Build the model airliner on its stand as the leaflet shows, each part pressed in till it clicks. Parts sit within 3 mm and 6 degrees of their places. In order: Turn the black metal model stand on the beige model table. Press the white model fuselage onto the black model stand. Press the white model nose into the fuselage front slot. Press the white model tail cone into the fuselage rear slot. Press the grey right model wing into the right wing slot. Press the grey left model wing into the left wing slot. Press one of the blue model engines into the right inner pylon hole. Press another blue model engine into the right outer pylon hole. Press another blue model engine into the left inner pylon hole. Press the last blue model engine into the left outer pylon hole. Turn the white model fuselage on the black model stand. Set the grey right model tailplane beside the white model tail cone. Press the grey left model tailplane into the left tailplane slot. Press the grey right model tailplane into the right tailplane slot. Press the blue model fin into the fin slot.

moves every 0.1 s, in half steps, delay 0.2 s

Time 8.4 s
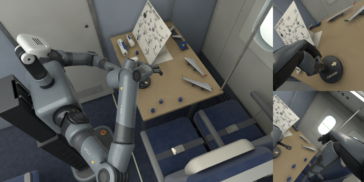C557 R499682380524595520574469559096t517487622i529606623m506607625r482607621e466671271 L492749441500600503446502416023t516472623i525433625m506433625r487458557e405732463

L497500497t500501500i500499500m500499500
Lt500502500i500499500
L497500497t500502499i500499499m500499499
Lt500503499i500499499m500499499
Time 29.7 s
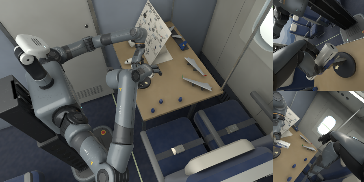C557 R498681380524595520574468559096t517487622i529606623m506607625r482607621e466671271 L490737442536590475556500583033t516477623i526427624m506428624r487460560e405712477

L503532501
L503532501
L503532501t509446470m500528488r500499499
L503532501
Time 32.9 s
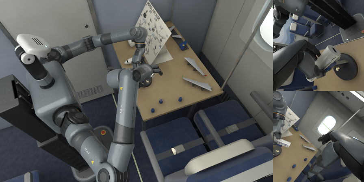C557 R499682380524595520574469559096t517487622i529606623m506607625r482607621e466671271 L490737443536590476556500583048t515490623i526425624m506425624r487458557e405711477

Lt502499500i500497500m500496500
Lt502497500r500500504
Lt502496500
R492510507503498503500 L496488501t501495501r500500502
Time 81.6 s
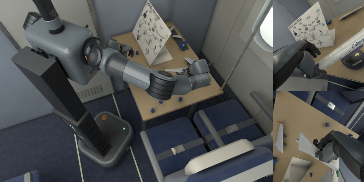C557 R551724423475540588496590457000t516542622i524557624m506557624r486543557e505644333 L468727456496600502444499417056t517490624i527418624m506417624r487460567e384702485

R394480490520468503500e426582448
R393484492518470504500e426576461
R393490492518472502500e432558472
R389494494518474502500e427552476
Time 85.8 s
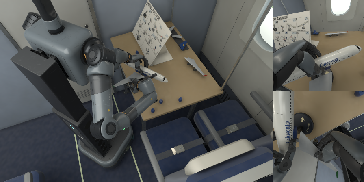C557 R474742421441518578506598482000t517542622i524557624m506557624r486543557e452682318 L494737442534591478444501417032t517476623i526429624m506425624r487460566e385707476

Lt507449471r500500497
Lt508449470i497531488m500529487r500500497
R500500500502500499500 L501502502500500500500
R501500502505500496500 Lr500500497
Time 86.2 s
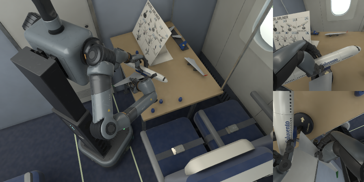C557 R474742421441518578506598482000t517542622i524557624m506557624r486543557e452682318 L494737442535591477444500417027t517473622i525432624m506427624r487459562e385707476

R504502505505500496500 Lt507455473i498524490m500525489r500500497
R508502510504500499500 L499518503
R509500514 Lt507456473i498524490m500526488r500499497
R509500514
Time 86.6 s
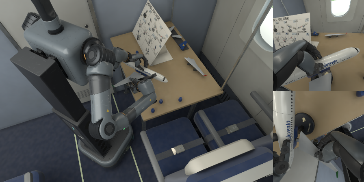C557 R475742422441517579508599485000t517542622i524557624m506557624r486543557e451683319 L494735442536591477444501417018t518467621i525436623m506428624r487459559e385707476

R509500512
R507500506
Lt507457472r500499499
hold
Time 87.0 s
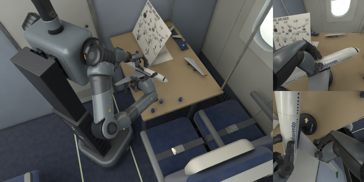C557 R476742424441517579508599485000t517541622i524557624m506556624r486543557e453684320 L494735442536591477444501417018t518466621i525435624m506428624r487458557e385707476

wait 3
R503502501
hold
hold
R503500501
Rt510547466
R505500502 L499518503
R509500507499500498500 L496518499
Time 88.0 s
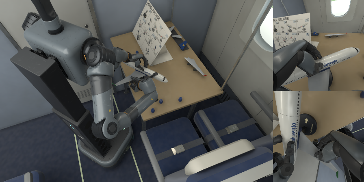C557 R476742424441517579508599485000t517541622i524557624m506556624r486543557e453684320 L494735442536591477444501417018t518466621i525435624m506428624r486458556e385707476

R513502512499502498500 L490518495e497500503
R516502515 L486518492
R519500517501502497500 L483516489
R521500518t511548463i498472485 L484518491t506462474i498528488m500530486
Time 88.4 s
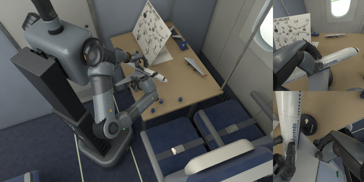C557 R477742425441517579508598485000t515541622i524557624m506557624r486543557e454685320 L493735441537590478444502417017t519462620i525433625m506425625r486458556e385707477

R524500519 L484518491
R525500521 L484524485t501491495i498523490m500528487
R525500521 L484524485t500498500i498521491m500527488
R525500521 Lt500501503i498519493m500525490r500500501
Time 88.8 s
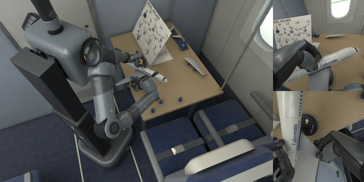C557 R477742425441518578507598483000t513541622i524557624m506557624r486543557e455686320 L492734441538590480444505417000t521439608i525435624m506425625r486458556e384707477

Lt499504503i499517494m500523491
R518498515 L495526493t499506504i499515494m500521492r500500502
R510498509e488504502 L504526499t498509505i499512495m500519493
R503498503 L510526503t498514507i499508497m500514495r500499498
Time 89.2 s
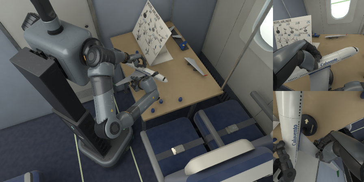C557 R477742425441518579507598483000t513542622i524557624m506557624r486543557e455685320 L492734441538590480444505417000t521442611i525436624m506425625r486458557e384707477

R499498498 L510524505t498517508i500502500m500508498
R497498497 L507522502t498521509i500496502m500501501
Lt497523509i501494502m500497502r500499498
R497500497 Lt497518509i500501501m500502502r500501502
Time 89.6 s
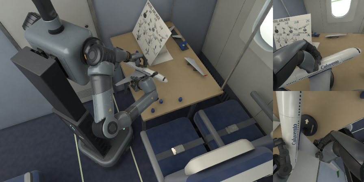C557 R477742425442518579509598484000t514542622i524558624m506557624r486543557e453685320 L494735443536591478445502417000t520449614i525437623m506433623r486457556e385706477

R499500496 L499518492t497516507m500504500r500502505
Lt497514507i500505500r500502506
Lt497512506i500505499m500504499r500501505
L499518492t497511506i500505499m500504499r500501503
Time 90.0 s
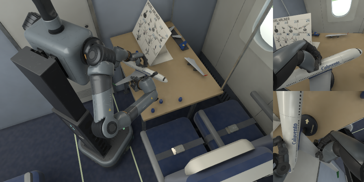C557 R477742425442518579509598485000t514542622i524558624m506557624r486543557e452684320 L494735444536591478445501417000t521449615i525438624m506435624r487458559e385706477

L499512492t497510506i500505499m500505499
L497508492
L497508492t497517507i500498500m500499500r500500501
Lt497531508i501486501m500488501r500500503
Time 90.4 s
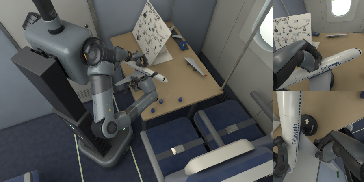C557 R477742425442518579509598485000t514542622i524558624m506557624r486543557e452684320 L494735443535591478445501417000t520449617i525440624m506436624r487459562e386706477

Lt497540507i502478500m500481501r500500504
R499500498 Lt496544506i502480500m500482500
Lt495548505m500490500
Lt493551503
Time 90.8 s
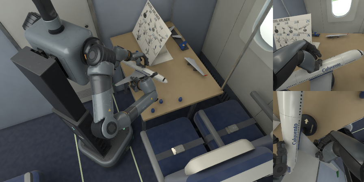C557 R476742424442518579509598484000t514542622i524558624m506557624r486543557e452684319 L495734444536591478445502417024t522459618i527419625m506418625r487459566e386706477

Lt492555501
Lt490557498
Lt489553497
Lt487550495
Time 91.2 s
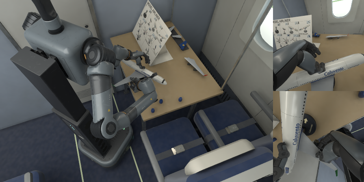C557 R476742423442518579508598484000t513542622i524557624m506558625r486543557e451684319 L495732445537590478445502416039t524472621i527416625m506416625r487459566e386706477

Lt486548495
Lt485541495
Lt500489502
Lt505475505
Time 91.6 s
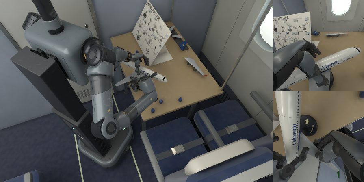C557 R476742424442517579509598485000t514542622i524558625m506557624r486543557e452684319 L494736442535591477444500417086t510518618i527416625m506416625r487459566e386707477

Lt506475504
hold
hold
L501500502
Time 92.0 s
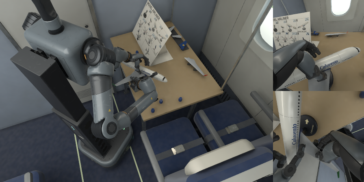C557 R476742424442518579509598485000t514542622i524558625m506557624r486543557e452684319 L494736442535591477444500417060t516493623i527416625m506416625r487459566e386707477

hold
hold
hold
Rt511547464 L492506503504498499500
L484510504505498496500
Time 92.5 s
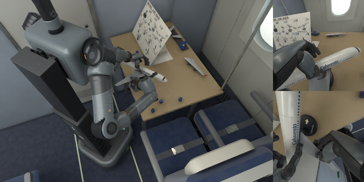C557 R476742424442518579509598485000t514542622i524558625m506557624r486543557e452684319 L494736443535591477444500417058t517491623i527416625m506416625r487459566e386706477

L480510503506498493500
L482508502506498493500
L488508502
hold
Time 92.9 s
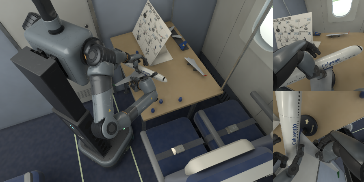C557 R476742424442518579509598484000t514542622i524558625m506557624r486543557e452684320 L491737444538591482446506416058t517491623i527416625m506416625r487459566e382708478

hold
Lt500497500i500503500m500503500
Lt500495500i500505500m500505500
Lt500495500m500505500
Lt500495500i500505500m500505500
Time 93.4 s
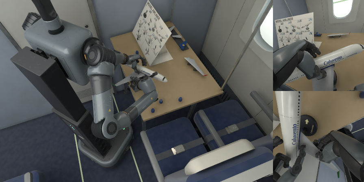C557 R476742424442518579509598484000t514542622i524558625m506557624r486543557e452684320 L490738444539591482446507416054t517489623i527419625m506418625r487459566e381708478

Lt500496500i500505500m500505500
Lt500496500i500505500m500505500
Lt500496500i500505500m500506500
Lt500496500i500505500m500506500
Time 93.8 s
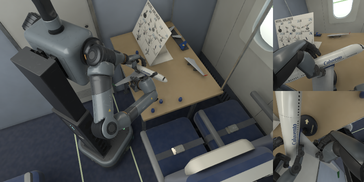C557 R476742424442518579509598484000t514542622i524558625m506557624r486543557e452684320 L490738444539591482446507416043t517484623i526425625m506424625r487459566e381708478

Lt500496500i500505500m500500499
Lt500496500i500505500
L499500498t501491499i500505499m500507498
Lt503469491i499516496m500519494r500500498
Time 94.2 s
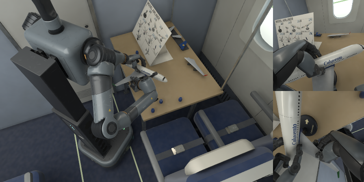C557 R476742424442518579509598484000t513542622i524558625m506557624r486543557e452684320 L490738444539591482446507416036t517480623i526428625m506426624r487459566e381708478

Lt506451477i498526490m500528488r500500497
Lt507447471i498529488m500530486
Lt508447471i497530488m500532486r500500497
Lr500500497
Lm500532485
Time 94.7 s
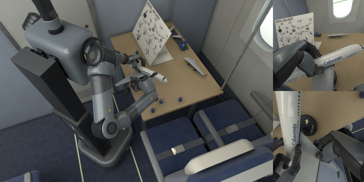C557 R476742424442518579509598484000t513542622i524558625m506557624r486543557e452684320 L490738444539591482446507416031t516477623i526430624m506427625r487459563e381708478

Lt508448470r500500497
hold
L500504500502500499500
Lt508449471m500533483r500499497
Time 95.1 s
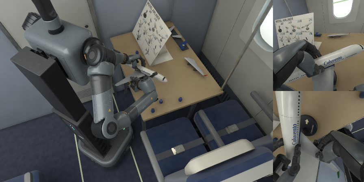C557 R476742424442518579509598484000t513542622i524558625m506557624r486543557e452684320 L489737444539590482446506416030t517475623i526430624m506427625r487459560e381708478

hold
hold
R499502498 L503504501
R499502496 L503504503e504494505
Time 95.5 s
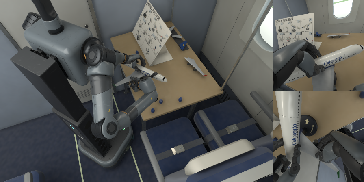C557 R476742424442518579509598484000t513542622i524558625m506557624r486543557e452684320 L489737444539590482446507416030t517475623i526430624m506427625r487458557e381708478

hold
hold
hold
Rt505528487i499485494m500486493
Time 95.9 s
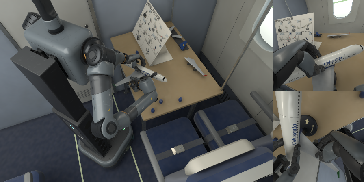C557 R476742424442518579509598485000t514542622i524558625m506557624r486543557e452684319 L490737444539590482446506416030t517475623i526431624m506427625r487458557e381707478

Rt499500500i500499500m500499500
Rt500499500i500501500m500501500
Rt499499499i500502500m500502500
R499500498t500500499i500502500m500502500
Rt500499499i500503500m500503500
Rt501493500i501505500m500506500r500499504
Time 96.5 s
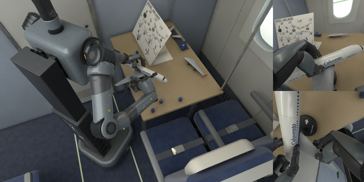C557 R476742424442518579509598485005t514538622i525560625m506559624r486543557e452684319 L489737444539590482446506416030t517475623i526431624m506427625r487458557e381707478

Rt502491501i500503500m500504500r500499505
Rt503493501i500501500m500502500r500499505
Rt502497501r500499505
R506500493r500499505
